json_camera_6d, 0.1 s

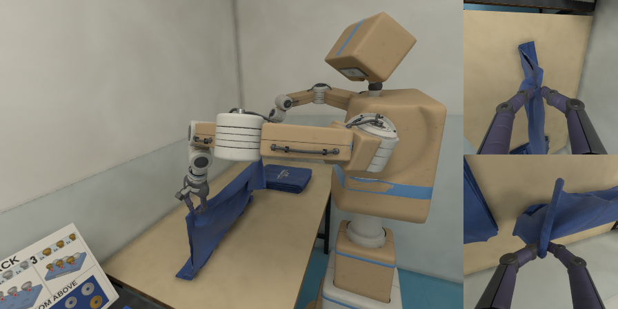R 149 4 1294, -38 89 25, -56 -1 -83, 0, tips 0 -4 147, 0 12 147. L -131 187 815, -17 79 59, -84 -43 33, 0, tips 0 6 147, 0 -11 147. Base. Camera 692, -9 -95 -31
{"right": {"position": [0.149, 0.004, 1.294], "rotation": [0.737, 0.451, -0.504, -0.560, -0.009, -0.828], "gripper": 0.000, "thumb": [0.000, -0.004, 0.147], "index": [0.000, 0.012, 0.147]}, "left": {"position": [-0.131, 0.187, 0.815], "rotation": [-0.512, 0.438, -0.739, -0.842, -0.428, 0.330], "gripper": 0.000, "thumb": [0.000, 0.006, 0.147], "index": [0.000, -0.011, 0.147]}, "base": [0.000, 0.000, 0.000]}

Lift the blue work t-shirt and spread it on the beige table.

{"right": {"position": [0.170, 0.035, 1.293], "rotation": [0.746, 0.424, -0.514, -0.556, -0.029, -0.831], "gripper": 0.000, "thumb": [0.000, 0.023, 0.130], "index": [0.000, -0.025, 0.125]}, "left": {"position": [-0.110, 0.218, 0.814], "rotation": [-0.509, 0.426, -0.748, -0.849, -0.391, 0.355], "gripper": 0.000, "thumb": [0.000, -0.019, 0.131], "index": [0.000, 0.026, 0.125]}, "base": [0.000, 0.000, 0.000]}
